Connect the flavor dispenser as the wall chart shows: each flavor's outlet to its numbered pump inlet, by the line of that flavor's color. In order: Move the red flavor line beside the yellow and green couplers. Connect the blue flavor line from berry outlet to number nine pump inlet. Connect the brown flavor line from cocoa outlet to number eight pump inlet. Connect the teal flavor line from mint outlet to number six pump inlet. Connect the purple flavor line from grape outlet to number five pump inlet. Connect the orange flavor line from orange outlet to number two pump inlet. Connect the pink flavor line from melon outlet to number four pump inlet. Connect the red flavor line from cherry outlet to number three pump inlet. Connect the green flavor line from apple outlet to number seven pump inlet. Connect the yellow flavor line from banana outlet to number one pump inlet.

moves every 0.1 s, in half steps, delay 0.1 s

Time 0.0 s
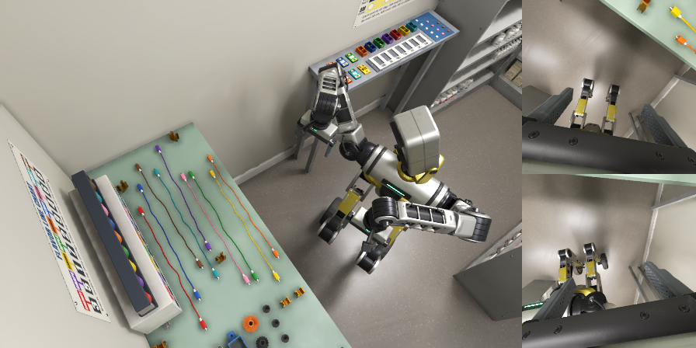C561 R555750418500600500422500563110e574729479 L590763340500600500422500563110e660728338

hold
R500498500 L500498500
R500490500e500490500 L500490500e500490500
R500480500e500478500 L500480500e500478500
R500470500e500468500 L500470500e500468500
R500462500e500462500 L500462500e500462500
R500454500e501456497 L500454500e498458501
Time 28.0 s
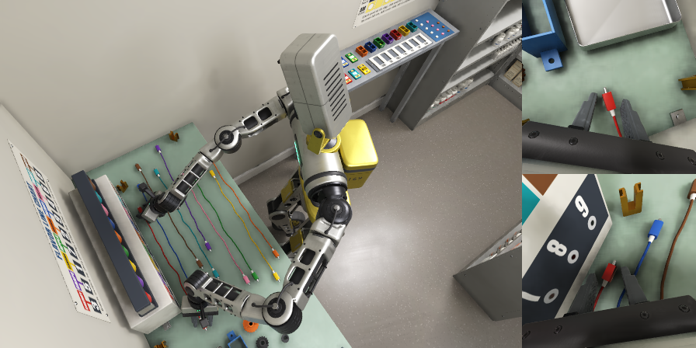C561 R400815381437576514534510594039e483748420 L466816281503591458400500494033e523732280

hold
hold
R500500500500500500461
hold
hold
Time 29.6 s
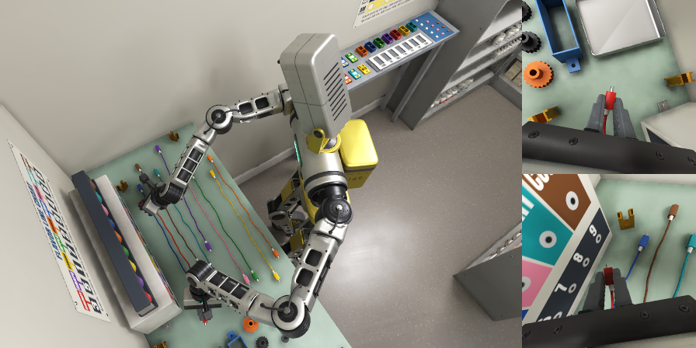C561 R403801382437576514534511594014e475734433 L469802285502591458400500494014e528726277

R562440537504524498500e493446538 L560438532500482500500
R581466550504530498500 L580466541501478497500
R592486555504534495500 L589488548502476499500
R597502560506536495500 L593502548502474499500
R597500560504536495500 L593502548502474499500
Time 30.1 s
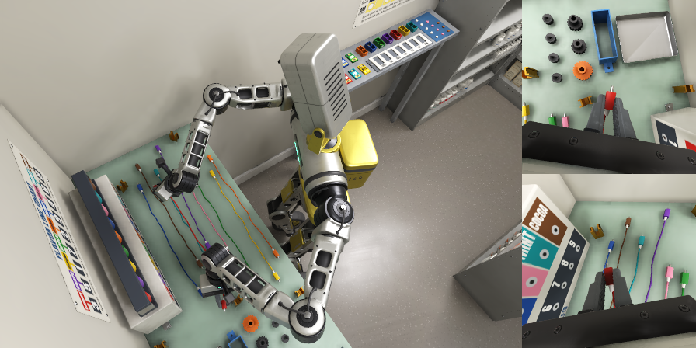C561 R422785393443576529553508584014e473722443 L486785294509591459403500478014e537721273

R599502559504536495500 L594502550502474499500
R596504558504536495500e500488521 L592504551502474499500
R589518553503534494500e501484511 L585520546502476499500
R579536547503530494500e502486499 L575540540501480497500
R556556534503522496500e500508491 L553560528501486497500
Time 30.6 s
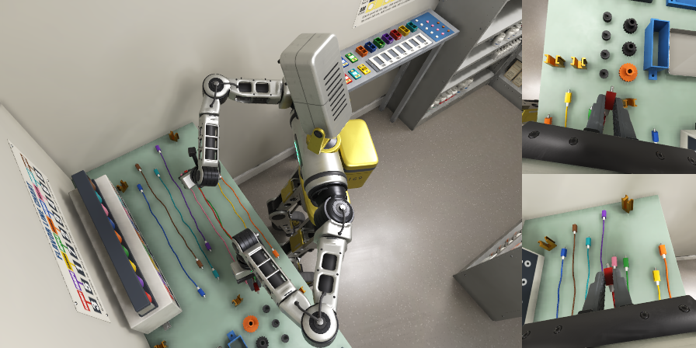C561 R447787409458577548577503564014e472719450 L510787307517591463410499456014e544724271

R534570521501514497500 L530574518500490500500
R522578511501508497500 L517582511
R515576508 L514582509501496502500
R512566505500502500500 L512572505
R508554507500504500500 L509558504
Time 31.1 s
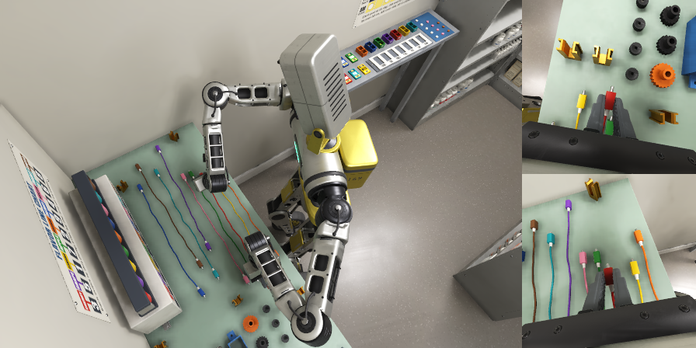C561 R456805414466577554584500554014e472726448 L519806312521591465414500448014e540730272

R504542503 L504542503
R503530501e502530504 L501528502502498499500
R502514499e501518506 L498514501
L500504500500500500500
hold
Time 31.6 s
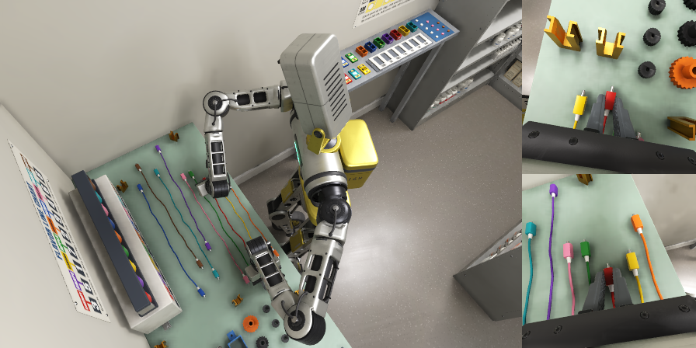C561 R457814415467577554585500552014e472734447 L521816312522591465415500447014e537734273

hold
R500500500500500500511 L500502500500500500511
hold
hold
hold
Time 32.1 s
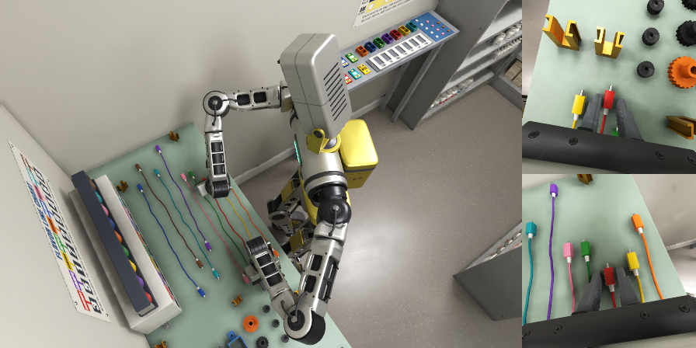C561 R457815415467577554585500552025e472734447 L520816312521591465415500447024e537734273

R500496500 L503498501
R500476500 L503480501
R497450499 L500456500
R493426499500498500500 L497432499
R481416499500494500503 L488420499
R448434491500486500500 L460432496500504500500e489470501
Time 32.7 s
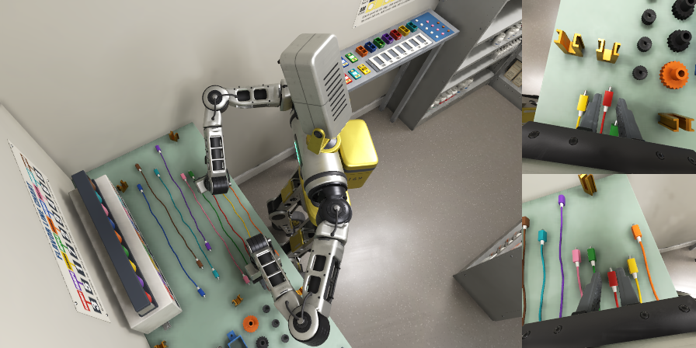C561 R457805415466577554585500553025e472728449 L520808312521591465415500447025e540731272

R415460484500476500503 L427452495499508498500
R395480481502470499500 L406472493499508498500
R391488482502468499503 L401486493499508498503
R390492481501468502500 L401490493500510500500
R390494481499468503503 L401492493498510501500
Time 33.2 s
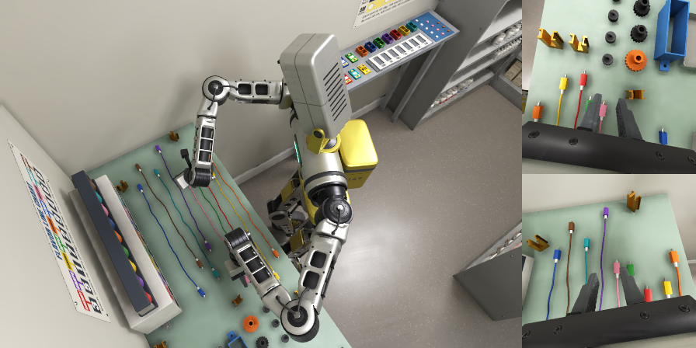C561 R435794411456577546572499570034e472721450 L501796311520591464412501452027e531726275

R392496480498466501500 L401492493498510501500
R395498481500466500500 L400492494498508501500e447486532
R402512481501468502500 L401492493500508500500
R415530484499472503500 L404498494500510500500
R439544487498478501500 L413514494498510501500
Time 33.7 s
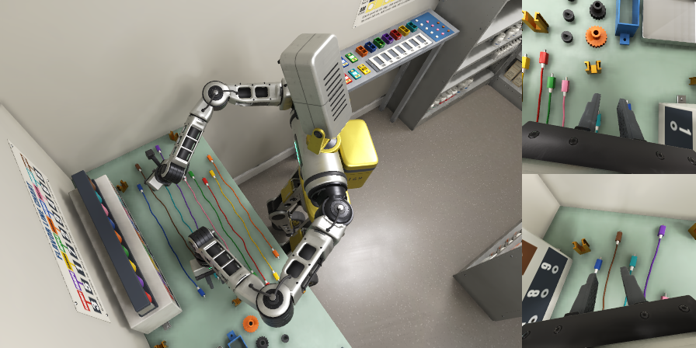C561 R407794406444577531548499588037e472724446 L475794309518591462409501460028e516723284

R464546492498484501503 L425532494498508501500
R486530494 L448542496499506503500
R497512499 L470542498499504503500
L487526498
L496510497500502500500
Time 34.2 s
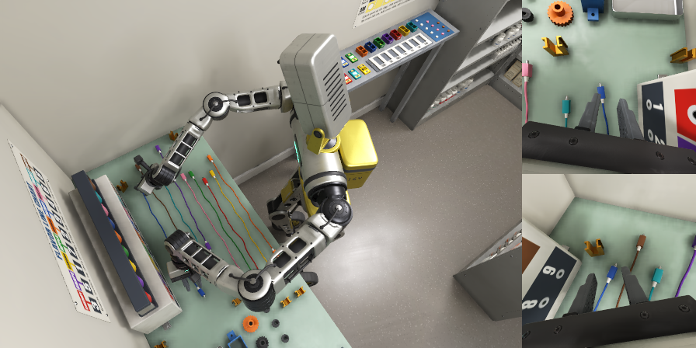C561 R398802405440577524538500593040e473732443 L457801308515591460406500465028e506728293

L500502500
hold
R500502500500500500497 L501500502500498500500
R497510499502504499500 L503502501500490500500
R494522501502508499500 L505506502501480502500
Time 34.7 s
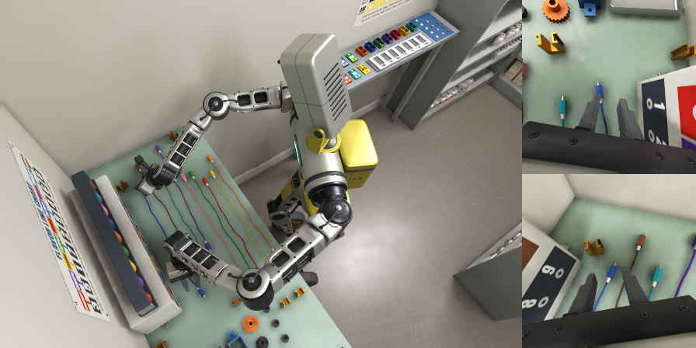C561 R398802405440577524538501593037e473732443 L457802308515590460406501466028e506728293

R494530501500510500500 L507510505501472502500
R492532502500510500500 L508510507500466500497
R494532501500508500500 L510514506500464500500
R494530501501506502500 L512520501500466500500
R495526503501504502500 L514534493500476500500
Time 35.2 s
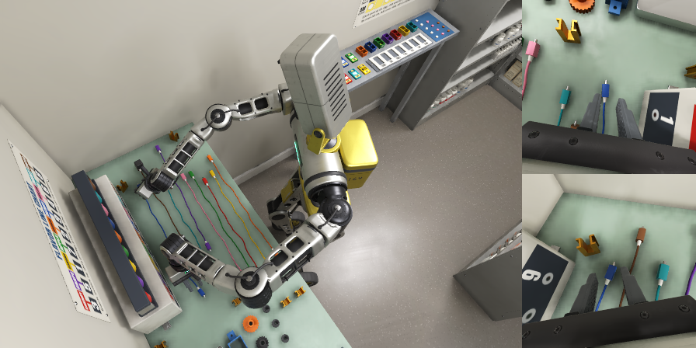C561 R396809405443577529545500589037e475739436 L459805309524591466418500442025e505731295

R496522502 L514546488
R498518501 L511548487
R498516501 L505538493500500500500
R498510501 L504520498
L502506499
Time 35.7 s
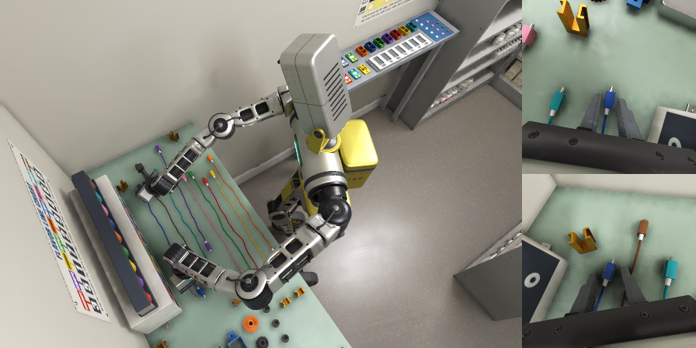C561 R395815405443576530547500588037e477745431 L462815307528591468425500434025e505736295

L500500500
L500500500500500500475
hold
L500500500
hold
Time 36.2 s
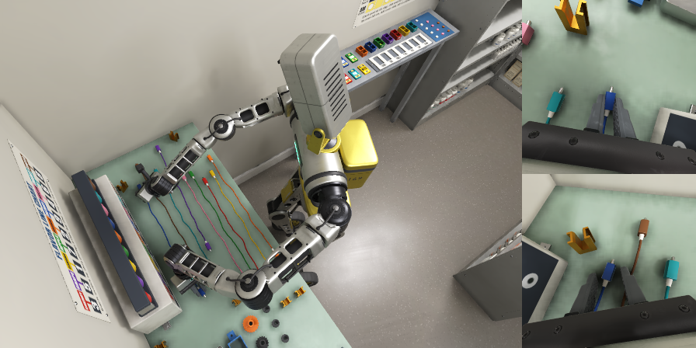C561 R395815406443576530547500588037e478745431 L462816307528591468425500434014e505737295

R500502500500500500463
hold
hold
hold
hold
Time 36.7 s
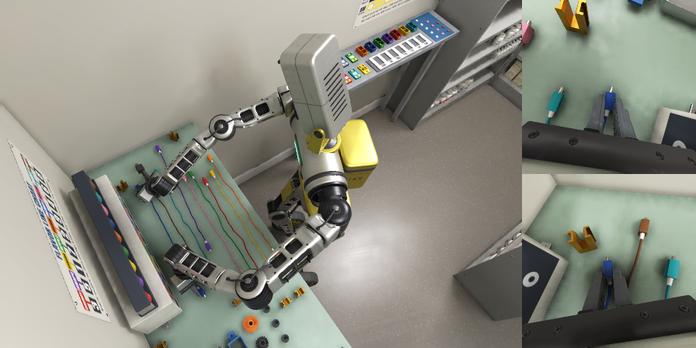C561 R395816405443576530547500589014e478746431 L462816307528591469425500434014e505737295

hold
R501482502 L500482500
R503462501 L499460503
R505438502 L501438506
R511426499 L501428511500502500500
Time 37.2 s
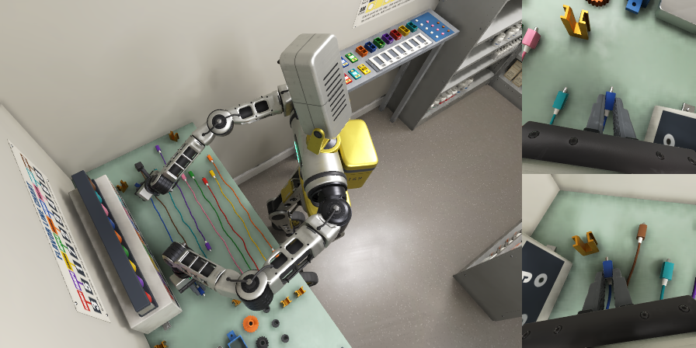C561 R396810405443576530547500589014e476742433 L462811308528591469425500434014e506735294

R512424498500492500500 L500426513500516500500
R512430493499482498500 L498430517500530500500
R514434493499478498500 L496432518500536500500
R516436492500476500500 L494434519500538500500e504460498
R515440494500476500500 L492440520500538500500e501462502
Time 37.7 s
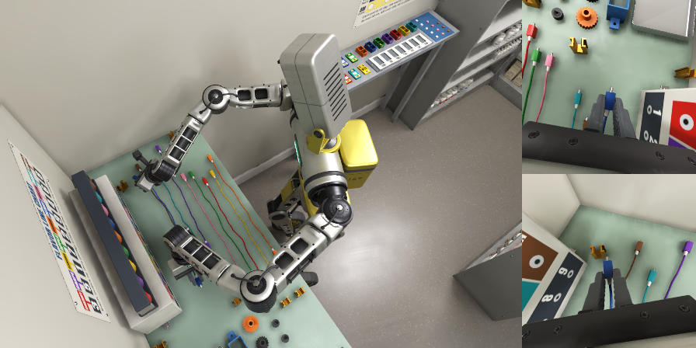C561 R399791404440577522535500594014e472726445 L461791312520591463412500452014e508726291

R512444498498476501500 L489446526499538498500e498470505
R513452502497476499500 L485454531499538498500e494476510
R512458505497476499500 L480460535500538500500e491476514
R511464508496476500500 L475468543500538500500
R510470511494476501500 L471476547500538500500
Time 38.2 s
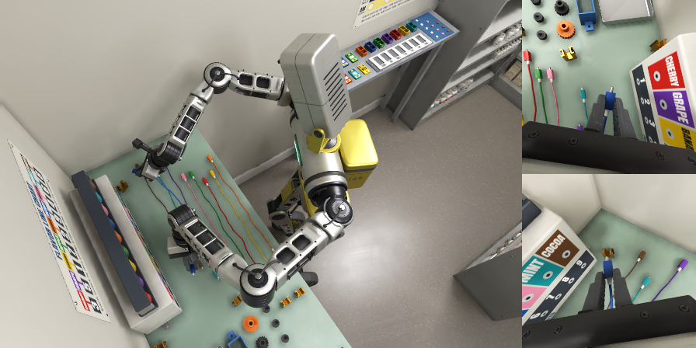C561 R403778404436576507513502599014e473715458 L457778320506591458401500486014e507717293

R508472516494478501500 L466486552500538500500
R509476518496478500500 L464492555501538502500
R509478518495476498500 L463494558501538502500
R509482518493476499500 L463494558500538500500
R508482519493478499500 L461496559502538499500
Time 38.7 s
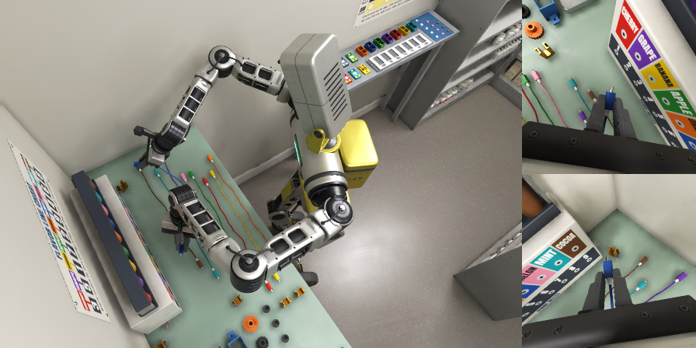C561 R406771408436576488490507599014e476711473 L448775334491591459402500522014e501715302

R508484520493478499500 L461496559502538499500
R508484520493478499500 L460496557500538500500
R510484519494476497500 L461494559501540502500
R509486518494478497500 L461496559501540502500
R507486517495480498500 L462496556500538500500
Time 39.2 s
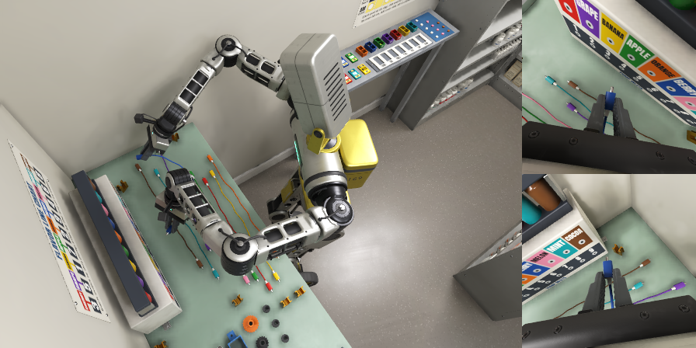C561 R408766413442576470470514594014e481711486 L437773350477591466417500555014e495715312

R506490515496484497500 L460496557500538500500
R504492512497490499500 L457500556500538500500
R503498505497496499500 L451512544500534500500
L444524527503530501500
L445538502503518501500
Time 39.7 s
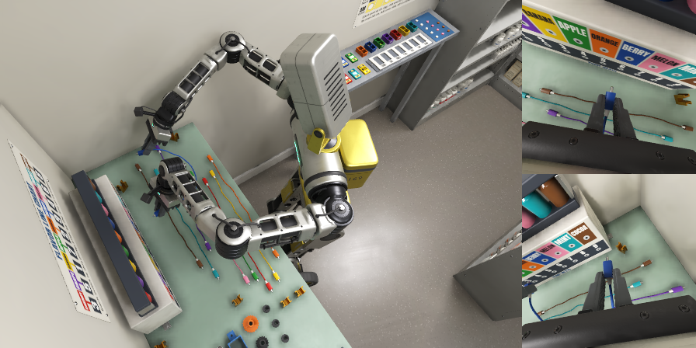C561 R409764416446575462460517590014e484712492 L425775364468591475439500580014e490716322

L450544481501508502500
L459536474
L467522476
L482510487
L495504496
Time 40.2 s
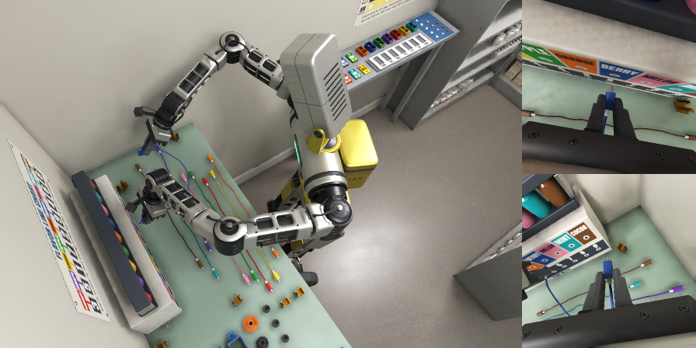C561 R409764416446575462461517590014e484712492 L414783359466591478445499583014e489723327

hold
hold
L493498495499498498500
L486496491
L484496490499500498500
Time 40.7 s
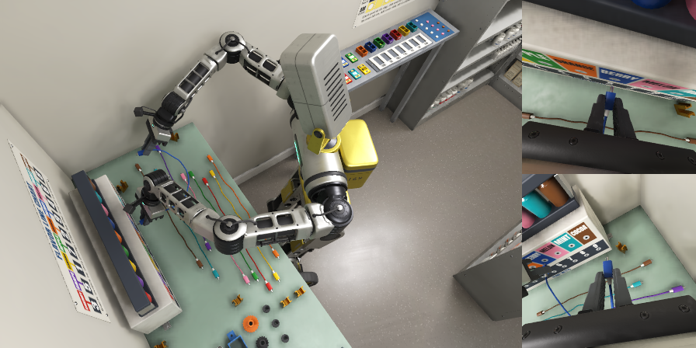C561 R409764416446575462461517590014e484712492 L413783359466591477444500583014e488723327

L484498490
L486500491
L485498490
L483498489
L482500487
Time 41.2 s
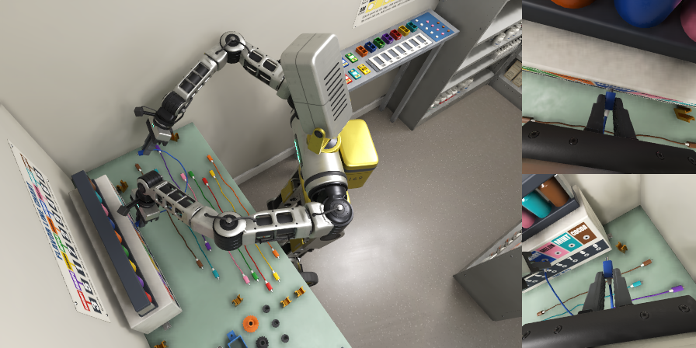C561 R409764416446575462461517590014e484712492 L410783357468592477444501583014e488724330

L482500487
hold
hold
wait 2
L493498495
L496498497
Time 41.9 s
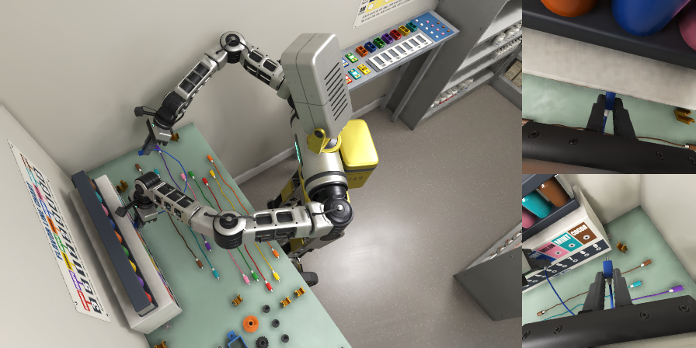C561 R409764416446575462461517590014e484712492 L409783356468592477444501583014e488725331

L499498498
L503498501
hold
hold
hold
L503498501500500500511
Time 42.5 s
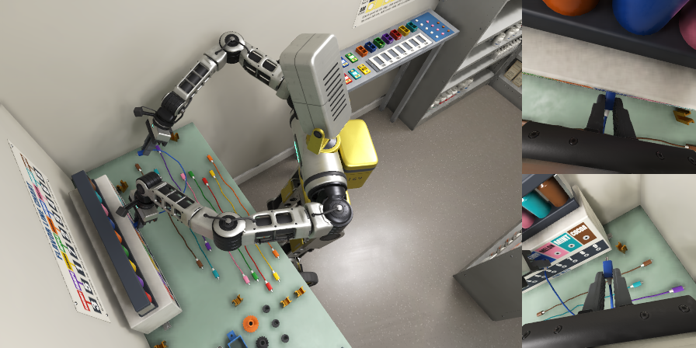C561 R409764416446575462461517590014e484712492 L409783356467591477444500583014e488724330

hold
hold
L500500500
R496506488504496503500 L504490503
R490516472509490504500 L512470510
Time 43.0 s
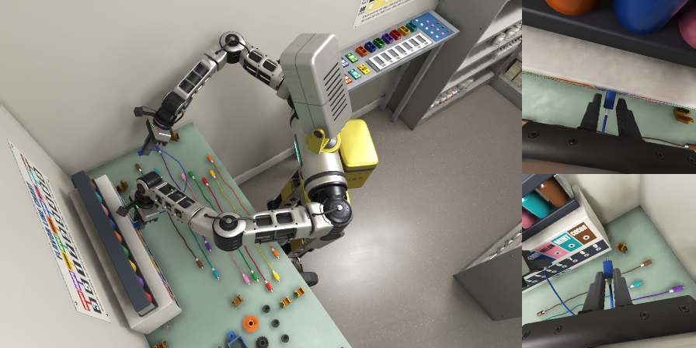C561 R409764416446575462460517590014e484712492 L409783356467591477444501583025e488724330

R483528450513486507500 L531450515500498500500
R477538435515482508500 L552440522500496500500
R475548434515482510500 L574448511500490500500
R473556444512486510500e473524435 L594470485498480501500
R476564458507492505500e480526445 L602492462498472501500
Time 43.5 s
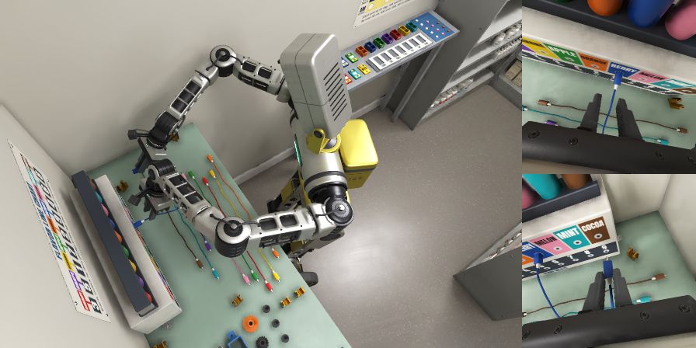C561 R404773403446576464448504585014e477716479 L420771360467591476441500581025e490716323

R478568471504496503500 L604502452498468501500
R479572482501498502500 L604504448496466502500
R480572488 L604504448496466502500
R480570488 L593504453498470501500e533488451
R479566486 L575502463497476499500
